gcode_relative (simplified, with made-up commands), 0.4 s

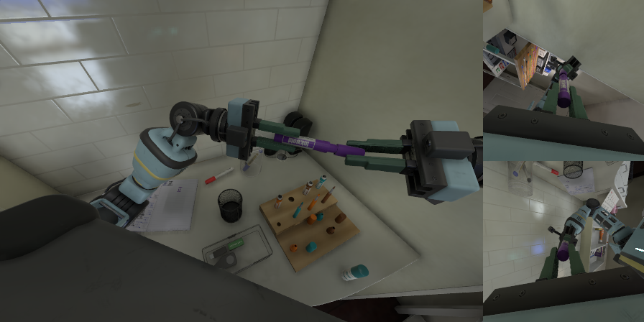R 434 -96 372, 6 97 -25, -97 -1 -25, 20. L 433 13 373, 1 -100 0, 27 0 96, 19. Base. Head 19 48. Camera 183 25 571, 63 22 -74, 32 -95 0

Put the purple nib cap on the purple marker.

T1 G91 G1 X0.0 Y0.0 Z0.0 A0.0 B0.0 C0.0 S0.0
T2 G91 G1 X0.5 Y-24.6 Z-0.3 A0.0 B0.0 C0.0 S0.0
